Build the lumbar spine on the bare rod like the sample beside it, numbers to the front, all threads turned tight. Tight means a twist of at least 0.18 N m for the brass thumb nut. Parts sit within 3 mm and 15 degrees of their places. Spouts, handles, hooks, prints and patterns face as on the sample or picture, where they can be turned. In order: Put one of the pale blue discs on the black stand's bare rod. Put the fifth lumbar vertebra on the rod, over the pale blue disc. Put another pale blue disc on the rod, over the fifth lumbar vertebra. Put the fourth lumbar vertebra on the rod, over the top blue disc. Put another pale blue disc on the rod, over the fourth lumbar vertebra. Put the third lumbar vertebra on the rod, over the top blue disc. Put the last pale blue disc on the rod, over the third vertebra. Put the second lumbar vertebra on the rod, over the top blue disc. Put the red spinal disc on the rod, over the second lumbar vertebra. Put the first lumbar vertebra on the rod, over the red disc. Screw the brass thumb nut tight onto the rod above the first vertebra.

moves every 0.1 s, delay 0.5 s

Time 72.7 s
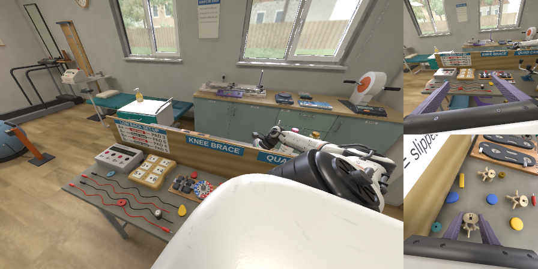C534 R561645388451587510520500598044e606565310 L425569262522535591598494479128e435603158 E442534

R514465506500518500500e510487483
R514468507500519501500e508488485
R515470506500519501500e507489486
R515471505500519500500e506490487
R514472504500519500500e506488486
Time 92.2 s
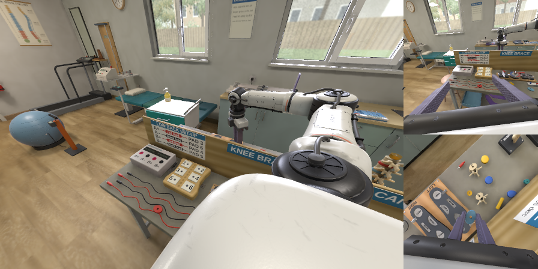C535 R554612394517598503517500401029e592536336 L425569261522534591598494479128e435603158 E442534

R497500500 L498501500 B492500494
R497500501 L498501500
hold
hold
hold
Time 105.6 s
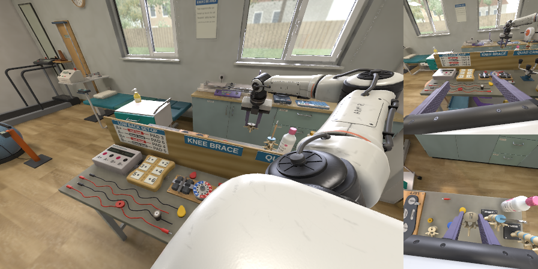C534 R576594414514594532592500461042e599522326 L425569262522534591598494479128e435604158 E442534

R527488486500499500500
R516501492
R505509498
R500507500
R500502500
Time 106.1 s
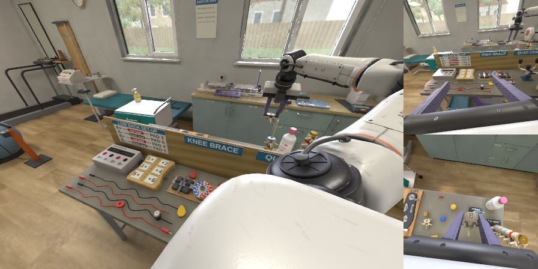C535 R593574403512594532593500465042e607516310 L425569262522534591598494479128e435603158 E442534

hold
hold
hold
R501501504
R503502508500501500500
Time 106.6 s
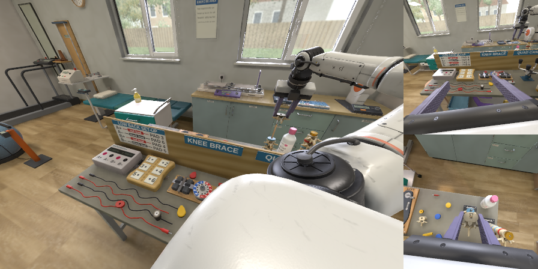C535 R600573399512594532594500465042e609516305 L425569261522535591598494479128e435603158 E442534

R504503510500502499500
R504504510500502499500
R503505508500502500500
R503506506
R501506503
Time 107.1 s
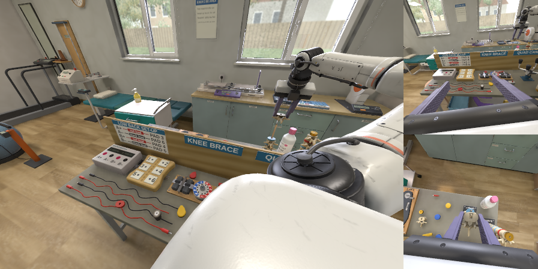C534 R601574401512594532594500465042e609516305 L425569262522534591598494479128e435604158 E442534

R500507501
R500510500
R500512500
R500513500
R500515500
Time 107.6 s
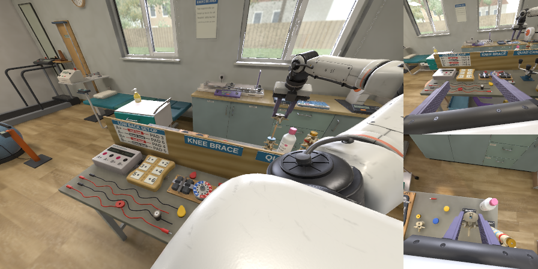C535 R603576405513594531593500462042e607517310 L425569262522535591598494479128e435604158 E442534

R500519500e502508501
R500524500
R499530500
R499534500
R499533500
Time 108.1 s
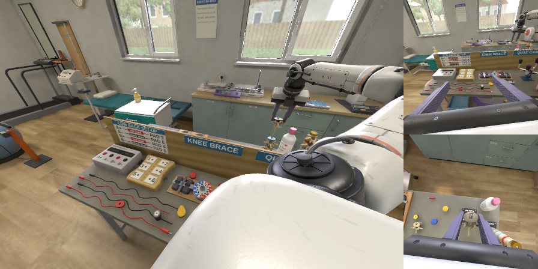C535 R603583405513594532593500462042e608519310 L425569262522534591598494479128e435604158 E442534

R499528500
R499519500
R499510500
R499504500
R499501500500500500513
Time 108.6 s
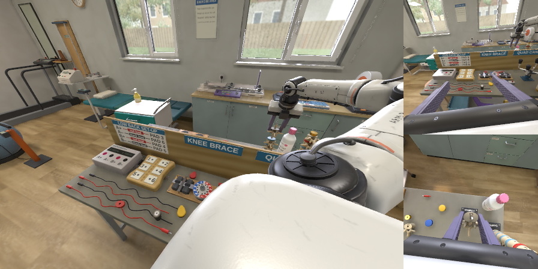C534 R603599405513594532593500462042e608523311 L425569262522534591598494479128e435603158 E442534

hold
R499501500
R499501500500500501500
hold
hold
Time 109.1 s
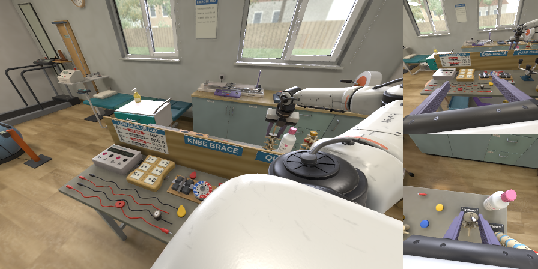C534 R603606405513594532593500462042e608524312 L425569262522534591598494479128e435603158 E442534

hold
hold
hold
R500492499e502501496
R499483496e503499494
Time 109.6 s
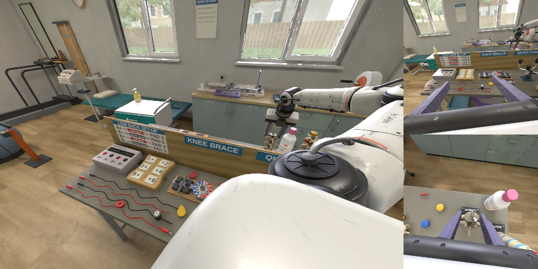C535 R602606405513594532593500462055e608524312 L425569262522535591598494479128e435603158 E442534

R494473488500496500500
R487466480500490500500
R481470474500486500500
R475479472499483500504
R471485474499481500500e507500477
R469488476500480500500
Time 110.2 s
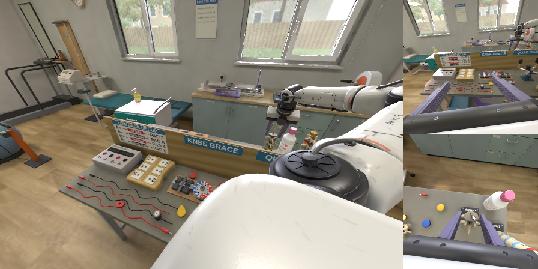C535 R602603404513594532593500462055e609524311 L425569262522535591598494479128e435603158 E442534

R467490478500480501500
R466491479499481501500
R466492479499481500500
R465493480499481500500
R466493480499481501500e502506497
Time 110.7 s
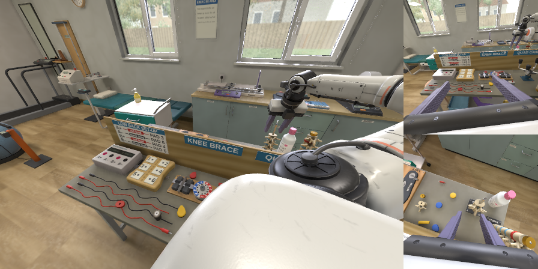C534 R591589391504594534599499489055e613520297 L425569262522534591598494479128e435604158 E442534

R466494479500481501500e502508498
R466495479500481501500e503512500
R466496479499481500500e503518507
R466497480499481500500e502517510
R466498480500481501500
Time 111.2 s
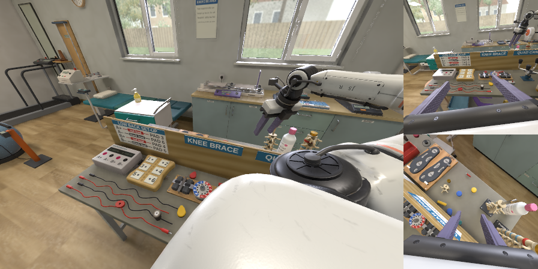C534 R572583379492594533596499526059e614520291 L425569262522535591598494479128e435603158 E442534

R467500479500481501500
R467502480499481500500
R467504481499481500500
R468507483500481500500
R468510484500481501500e495508520
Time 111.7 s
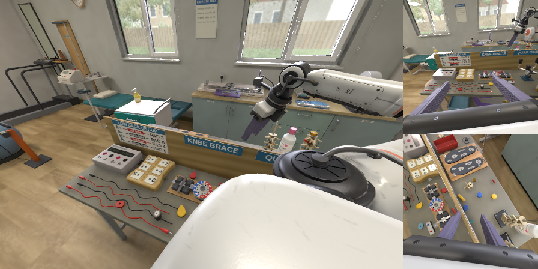C535 R553581367480594528580499559059e615527293 L425569262522535591598494479128e435603158 E442534

R469513484499481501500e493506522
R470516486500481500500e492498521
R471519486500481500500
R471521485500482500500
R472522486500482501500
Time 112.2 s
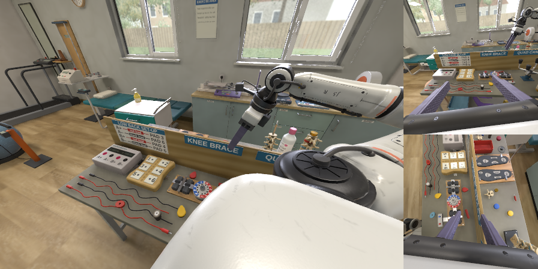C535 R535582357472594519553499585059e614529300 L425569262522535591598494479128e435603158 E442534

R472523485500481501500
R473523484500481500500
R474524481500481500500
R474524480500481500500
R475524478500482500500
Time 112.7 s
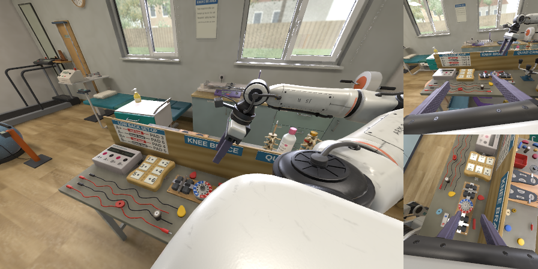C534 R518592348467594507519500598059e609530313 L425569262522534591598494479128e435603158 E442534

R476525476500482501500
R477525472500481501500
R478525470500481500500
R480522471500483500500
R483519473500486500500
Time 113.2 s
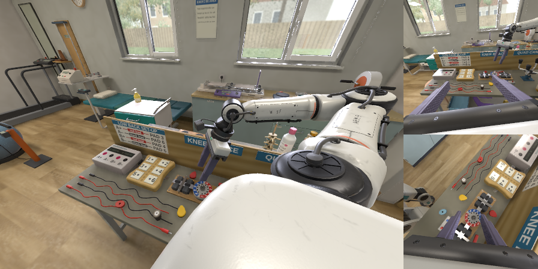C534 R502605338467594494482500598059e598532329 L425569262522535591598494479128e435603158 E442534

R489514480500490500500
R494508488500493500500
R497503494
hold
R500500500
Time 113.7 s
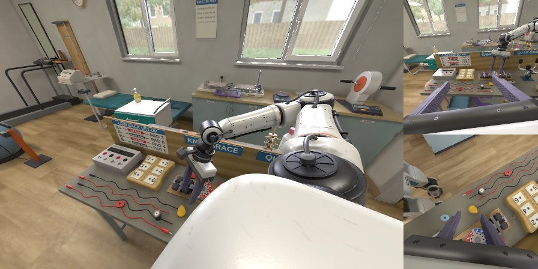C535 R490619323471594483449500586059e582539343 L425569262522535591598494479128e435603158 E442534

hold
hold
hold
B496500500
B484500500
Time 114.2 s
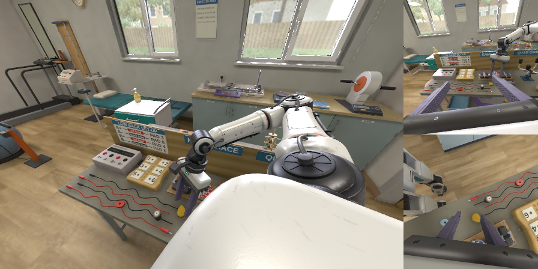C534 R486623317473594480440500580059e576543347 L425569262522535591598494479128e435603158 E442534

B469500501
R502498499500500501500 B457500501
B452500501
B457500501
B469500501
B486500500
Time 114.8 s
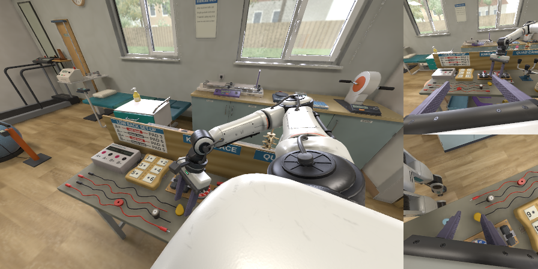C535 R487623317473594479440500580059e575543347 L425569261522535591598494479128e434603159 E442534

hold
hold
hold
hold
hold
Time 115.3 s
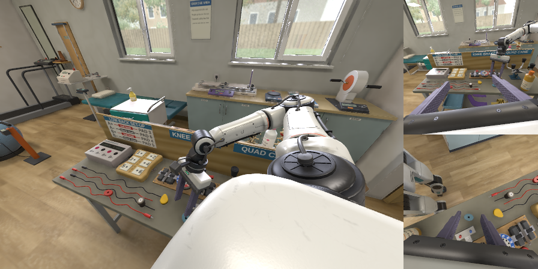C534 R486623317472594480440500580059e575543347 L425569262522534591598494479128e433604159 E442534

hold
R500505500
R501511499
R502521499
R502529499
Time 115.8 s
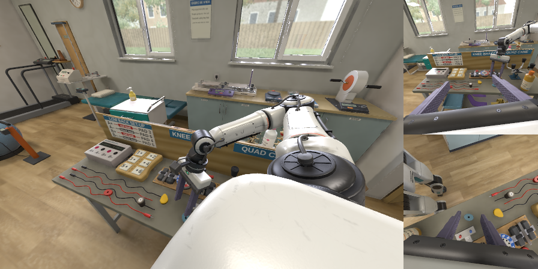C534 R486623317473594479440500580059e576543347 L425569262522534591598494479128e435603158 E442534

R501531500500501500500
R501528500
R501519500
R500511500
R500505500
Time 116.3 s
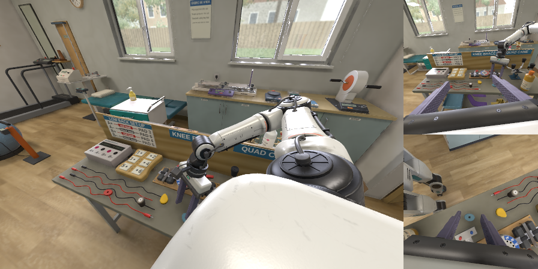C534 R487630317473594479440500580059e575544347 L425569262522534591598494479128e435603158 E442534

hold
R500500500
hold
hold
R500506500
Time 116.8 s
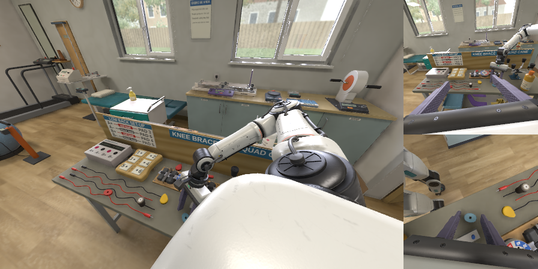C534 R487641317473594479440500580059e572547348 L425569262522535591598494479128e435603158 E442534

R500511501
R500512501
R500510500
R500506500
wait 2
R500500500500500500475
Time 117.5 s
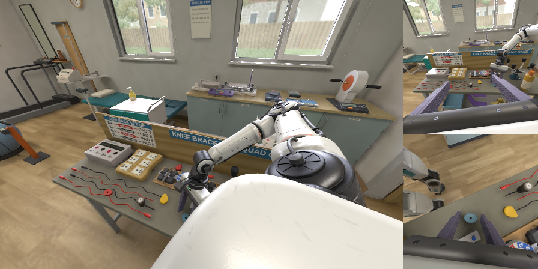C534 R487644317473594479440500580059e571548348 L425569262522535591598494479128e435603158 E442534

hold
hold
hold
hold
hold
hold
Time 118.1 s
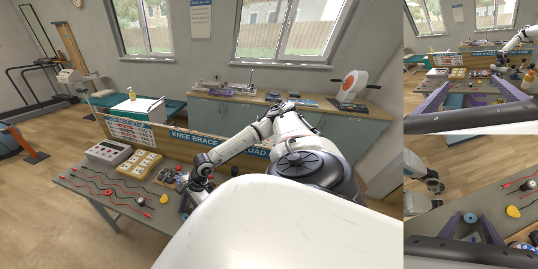C534 R487647317473594479440500580059e570550349 L425569262522534591598494479128e435603158 E442534

R500500500500500500504
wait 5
R500493500
R501483502500501500500
R505472510500506500500
R510464520500511500500
R514463526500515500500
R516466529500518500500
R517468531500519500500
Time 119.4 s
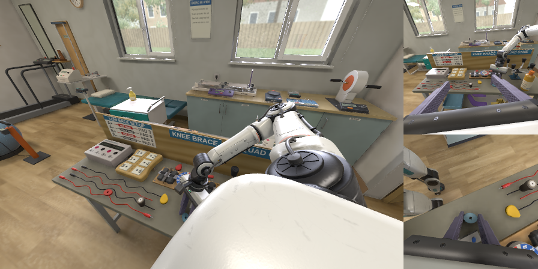C535 R487646317473594479440500580041e571549349 L425569262522535591598494479128e435603158 E442534

R517469530499518500500e527485478
R517470528500519500500
R518471526500519499500
R519471524500518499500
R519472523500518500500
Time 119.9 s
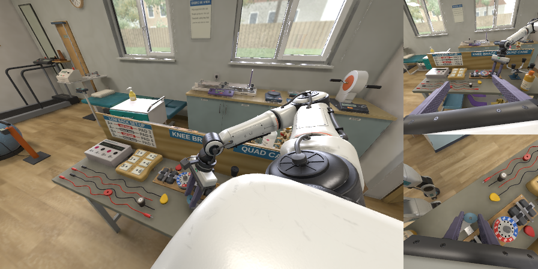C534 R493627328468594487460500592041e584537342 L425569262522534591598494479128e435603158 E442534

R520473521500519500500
R520474519500519500500
R520475519500518500500e513497481
R521475519500518500500
R521476518500519499500
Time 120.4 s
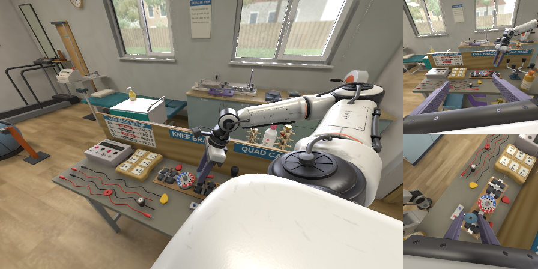C534 R503610343466594498495500600041e598530329 L425569262522534591598494479128e435603159 E442534

R522477518500519499500
R522479518500519500500
R523480519500518500500
R524482521500518500500e504498491
R524483522500519500500
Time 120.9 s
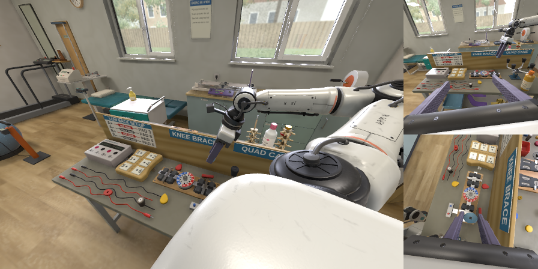C535 R515595354467594510531501595041e606526317 L425569262522534591598494479128e435603158 E442534

R525485523500519499500
R525486523500519499500
R526488524501519500500
R527490526501518500500
R528492527500518499500
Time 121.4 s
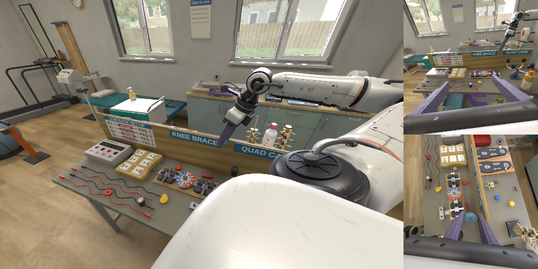C534 R527583365473594521563501578041e609524310 L425569262522534591598494479128e435603158 E442534

R527492527500519499500
R527493527501519500500e496497506
R528494527501519500500e496499507
R529495527500518500500
R528495527500518499500
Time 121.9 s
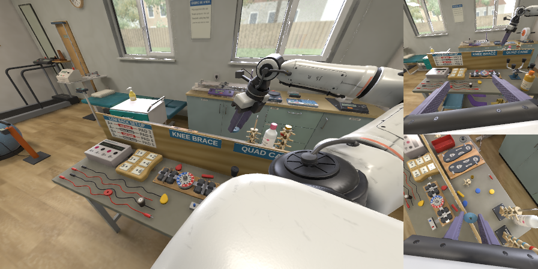C534 R542576378482594529587501550041e609520308 L425569262522534591598494479128e435604158 E442534

R528495527501519499500
R528496527501519499500
R528497527501519500500
R528498527501518500500
R526501524500516500500
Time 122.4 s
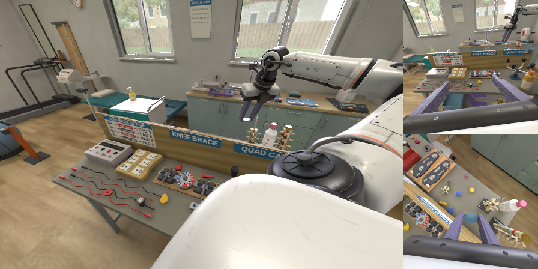C534 R558572393494594533599501516041e607518311 L425569262522534591598494479128e435603158 E442534

R522506520500514499500
R513510512501509499500
R505511504e500504503
R501507500e502505500
R500502500500500500500
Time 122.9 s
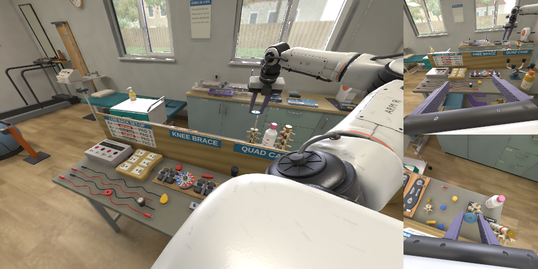C535 R573570408506594533598501479041e602516319 L425569262522534591598494479128e435603158 E442534

hold
hold
hold
R501501503
R502501507
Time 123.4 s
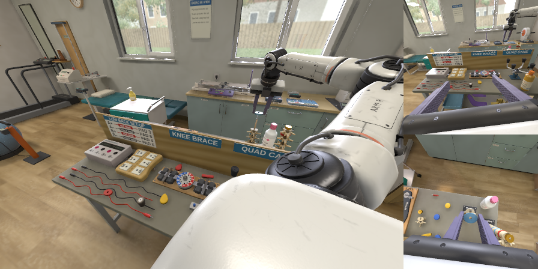C534 R580575414512594532594500466041e599518323 L425569262522534591598494479128e435603158 E442534

R503502509
R504504509
R504505508
R502506506
R501507503
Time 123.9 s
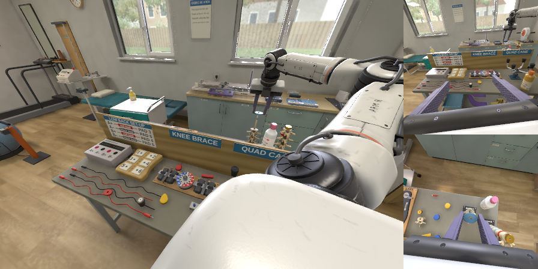C534 R580575415512594532594500466041e599518323 L425569262522534591598494479128e435603159 E442534

R501508501
R500510500
R499512500
R500514500
R500516500
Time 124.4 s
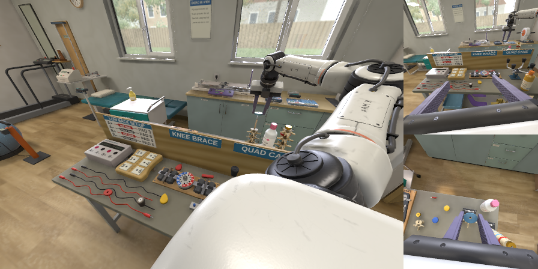C535 R582578419512594532594500466041e597520326 L425569262522535591598494479128e435603158 E442534

R500521500
R500527499
R500529500
R500528500
R500521500
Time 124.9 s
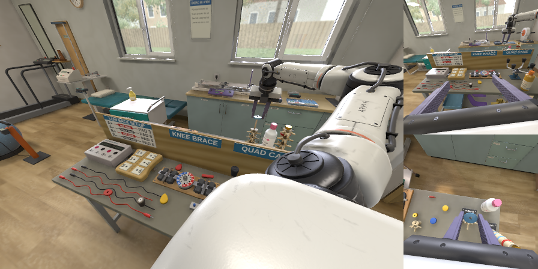C534 R582584419512594532594500466041e598520326 L425569262522535591598494479128e435603158 E442534

R500512500
R500505499
R500501499500501500513
R500501500
R500501500500500500500
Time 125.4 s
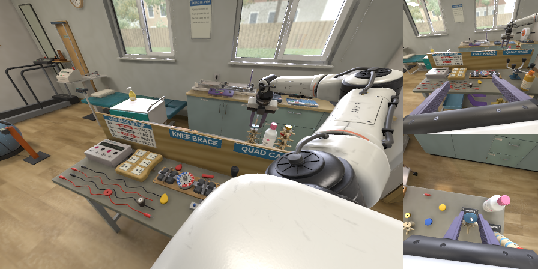C535 R582599419511594532594500466041e597522327 L425569262522535591598494479128e435603158 E442534

hold
hold
hold
hold
R500493499
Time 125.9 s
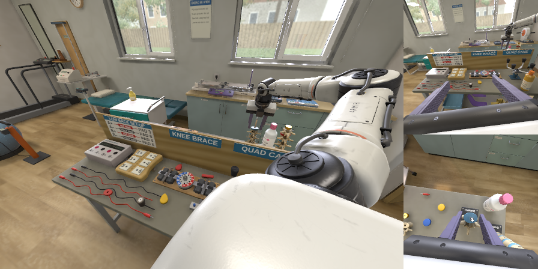C534 R582601419512594532594500465054e597523328 L425569262522534591598494479128e435603158 E442534

R499485497e504501496
R496477491e505495493
R490473485499500500500e505491490
R477484481497500501500
R463499483497499501503
R455510493497499501500
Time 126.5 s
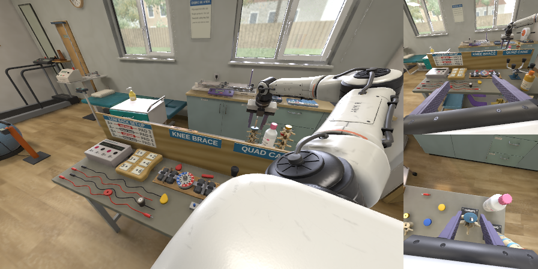C535 R582599419512594532594500465054e597522327 L425569262522535591598494479128e435603158 E442534

R452514503497499501500
R451517508497499501500
R452518508497500501500
R452518509497500502500
R453517510
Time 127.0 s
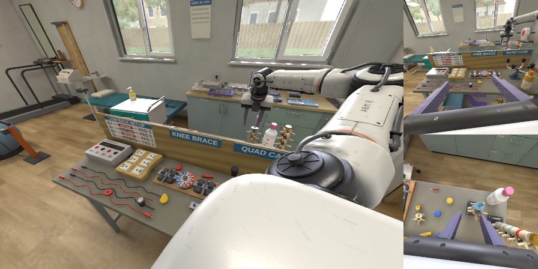C534 R569591411511595529594500466056e599520325 L425569262522534591598494479128e434603159 E442534

R453517510498499501500
R453518510497499501500
R453519510e458532519
R453520510499500501500e456526515
R454522510498499501500e453522512
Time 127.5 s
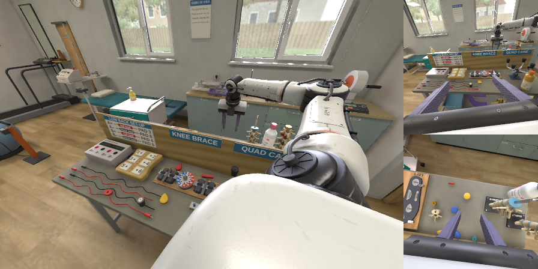C534 R542601415508597524594500467057e586531340 L425569262522535591598494479128e434603159 E442534

R456525510498499501500
R461529510
R468535508500500500500
R482538505
R494537502500499501500
